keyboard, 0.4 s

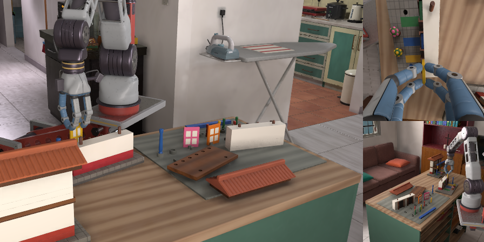R -278 445 1186, 1 100 0, 69 -1 -73, 2, tips 18 -8 146, 18 9 147, -18 10 146, -18 -8 146. Base. Camera 603, 2 34 94, 100 -5 0

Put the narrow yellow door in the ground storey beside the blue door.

> f26 x2
